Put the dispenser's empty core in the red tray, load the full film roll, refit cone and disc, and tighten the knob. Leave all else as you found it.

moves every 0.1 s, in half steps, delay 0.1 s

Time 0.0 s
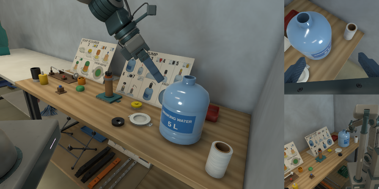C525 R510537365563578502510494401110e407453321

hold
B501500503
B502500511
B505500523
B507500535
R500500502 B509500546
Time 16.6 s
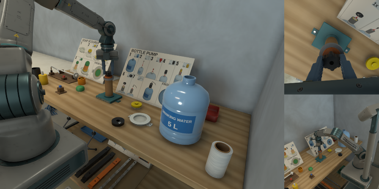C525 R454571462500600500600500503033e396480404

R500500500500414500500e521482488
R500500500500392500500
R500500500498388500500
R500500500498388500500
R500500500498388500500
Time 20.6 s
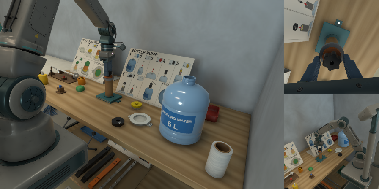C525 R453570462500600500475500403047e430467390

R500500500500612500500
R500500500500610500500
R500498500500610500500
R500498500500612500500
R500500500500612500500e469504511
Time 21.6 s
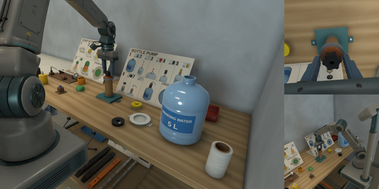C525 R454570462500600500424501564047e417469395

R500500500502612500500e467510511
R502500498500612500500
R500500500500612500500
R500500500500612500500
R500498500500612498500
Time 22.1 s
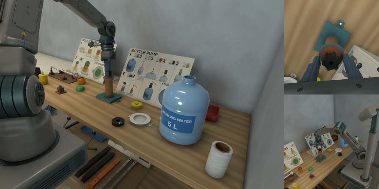C525 R454570462500600500514500599047e409472398

R500498500500610498500
R500500500502610500500e462520517
R500500498502612500500
R500500500500612498500
R500500500500604500500
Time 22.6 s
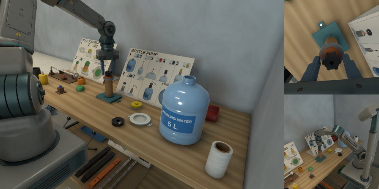C525 R453570462500600500591500541047e400476402

R502500500500566500500
R500500500500526500500
hold
hold
R500500500500498500460
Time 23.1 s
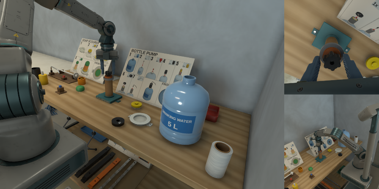C525 R453570462500600500600500502047e396480404

R500500500500500500460
R500500500500500500467
hold
R500500500500492500500
R500500500500454500500
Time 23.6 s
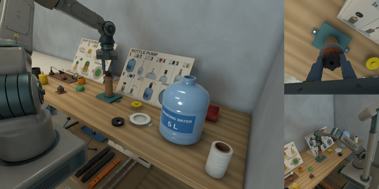C525 R454570462500600500600500503033e396480404

R500500500500414500500
R500500500500392500500
R500500500498390500500e531480485
R500500500498390502500
R500500500498388502500
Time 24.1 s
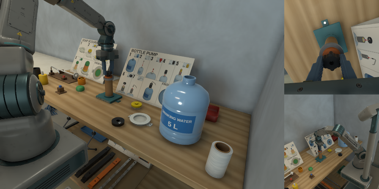C525 R453570462500600500567500574033e403475401

R500500500498388500500
R500500500498388500500
R502500500498388502500e529492490
R502502500498388500500
R502502500498388500500
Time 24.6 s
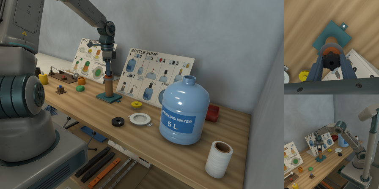C525 R453570462500600501473499596033e411471397

R502502500498388500500
R502502500498390500500
R500502502498390500500
R500502502498388500500
R500502502498388500500e520498498
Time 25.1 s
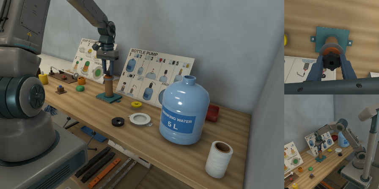C525 R453570462499600501404499529033e419468394

R500502502498388498500
R500502502498388498500
R500502502498388500500
R500502502498388500500
R500502502500388500500
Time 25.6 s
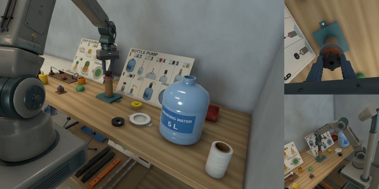C525 R454570462500600500425500434033e426467392

R500502502500388500500
R500502502500388500500e516500495
R500502500500388500500
R498502500500388500500
R498502500500396500500
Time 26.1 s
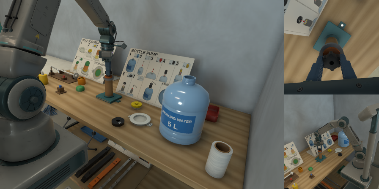C525 R454570462500600500516500401033e431467390

R498502500500434500500
R498502500500474500500
hold
hold
R500502500500500500514
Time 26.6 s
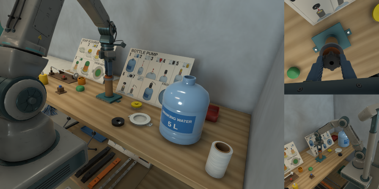C525 R454570462500600500553500415033e435467389

hold
R500502500
R500500500500502500500
R500500500500508500500
R500500500500546500500
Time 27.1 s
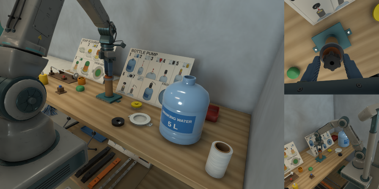C525 R453570462500600500552500415047e435467389

R500500500500586500500
R500498500500608498500
R500498500500612498500
R500500498500612500500
R500500498500612500500e471502510
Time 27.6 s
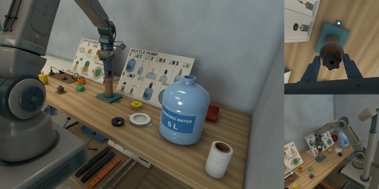C525 R453570462500600500475500403047e431467390

R500500500500612500500
R500500502500610500500
R502500500500610500500
R500500500500612500500
R498500500500612498500
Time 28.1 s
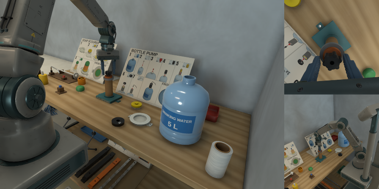C525 R454570462500600500405500469047e424468392

R500500500500612498500
R500500500500612500500e469506511
R500500500502612500500
R500500500502610500500
R502498498500610500500
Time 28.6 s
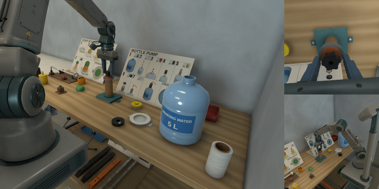C525 R453570462500600500424500565047e417469395

R502500498500612500500
R500500500500612498500
R498500500500612498500e463514515
R500500500500612500500
R500500500502610500500
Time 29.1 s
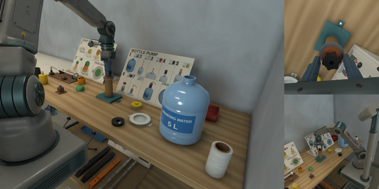C525 R453570462500600500514500599047e410471398

R502498500502610500500
R500500500500612500500
R500500500500612500500e460524521
R500500500500610498500
R498500500500604498500
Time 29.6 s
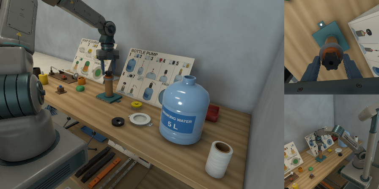C525 R454570462500600500591500541047e401476402

R500500500500568500500
hold
hold
hold
R500500500500500500460
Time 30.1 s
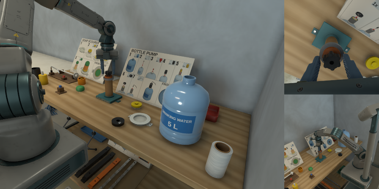C525 R453570462500600500600500503047e396479404

R500500500500500500460
R500500500500500500461
hold
R500500500500492500500
R500500500500454500500
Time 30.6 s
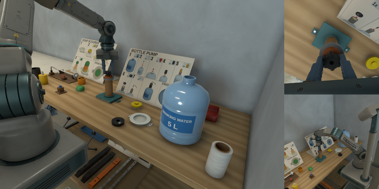C525 R454570462500600500600500503033e396479404

R500500500500414500500
R500500500500394500500
R500500500500390500500
R500502500500388500500e531484485
R500502500498388500500
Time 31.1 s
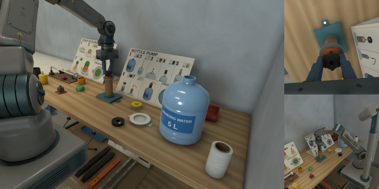C525 R453570462500600500567500574033e403475401

R500502500498388500500
R500502500498388500500
R500502500498388500500
R500502500498388502500
R500502500498388500500
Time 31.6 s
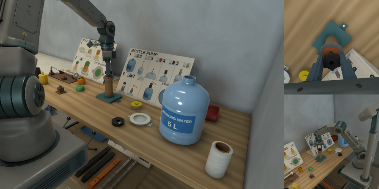C525 R453570462500600500473500596033e411471396

R500502500498388500500e523494494
R500502500498388500500
R500502500498390500500
R500502500498390500500
R500502500498388500500
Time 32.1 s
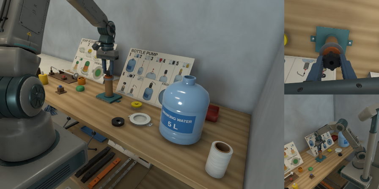C525 R453570462500600501404500529033e419468394

R500502500498388500500
R500502502498388500500
R500502502498388500500e518500498
R500502502498388498500
R500502500498388498500
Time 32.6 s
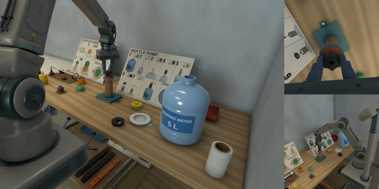C525 R454570462500600500425500434033e426467391

R500502500498388500500
R500502500498388500500
R500502500500388500500
R500502500500388500500
R500502500498396500500
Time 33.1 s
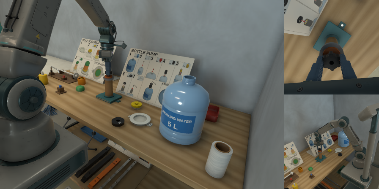C525 R454569462500600500516500401033e432467389

R500504500500434500500e508502501
R500504500500474500500
hold
hold
R500500500500500500500
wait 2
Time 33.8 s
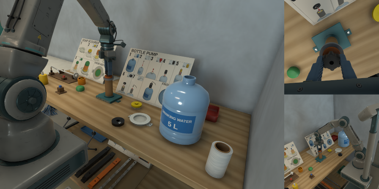C525 R454569462500600500553500415033e434467389

hold
R500500500500500500514
hold
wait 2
R500500500500504500500
R500502500500538500500
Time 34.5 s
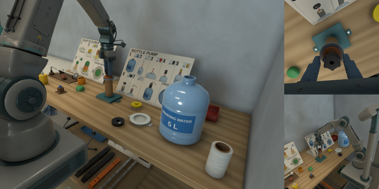C525 R453569462500600500553500415047e434467389

R500502500500580500500
R500502500500606500500
R500500500500612500500
R500500500500612500500
R500500500500612500500
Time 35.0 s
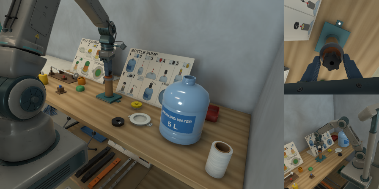C525 R454570462500600500479500402047e431467390

R500500500500612500500
R500500500500612500500e471502512
R500500500500612500500
R498500500500610500500
R500500498500610500500
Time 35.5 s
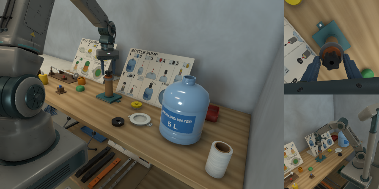C525 R453570462500600500406500466047e424467392

R500498500500612500500
R500498500500612500500
R500500500500612500500
R500500500500612498500e467510513
R500500500500612498500
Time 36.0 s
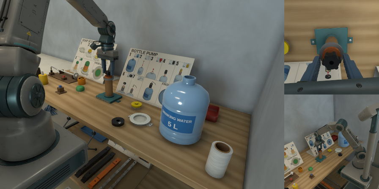C525 R453570462500600500421500561047e418468394

R500500500500610500500
R502500498500610500500
R500500500500612500500
R498500502502612500500e465514515
R500500500502612500500
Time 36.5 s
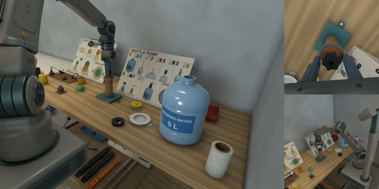C525 R453570462500600500510501600047e410471397

R500500500500610498500
R500500498500610498500
R500500500500612500500
R500500500502612500500
R500500500502608500500e462526519
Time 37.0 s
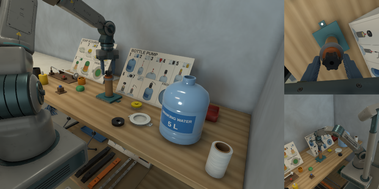C525 R453570462500600500589500545047e401476401

R500498500500576498500
hold
R502500500500506500500
hold
R500500500500500500460
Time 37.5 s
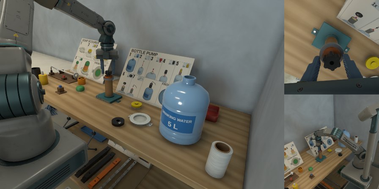C525 R453570462500600500600500503047e396480404

R500500500500500500460
R500500500500500500460
R500500500500498500490
R500500500500496500490
R500500500500464500490
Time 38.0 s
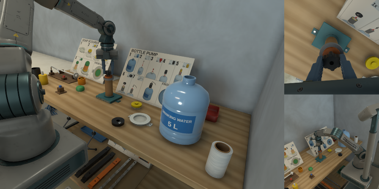C525 R454570462500600500600500503033e396480404

R500500500500422500500
R500500500500394500500
R500500500498388500500
R500500500498388502500
R500500500498388502500
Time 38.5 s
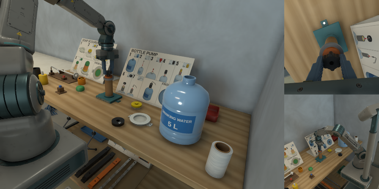C525 R453570462500600500570500572033e402475401

R500500500498388500500e529486486
R502500500498388500500
R502500500498388502500
R502500500498388500500
R502500500498388500500
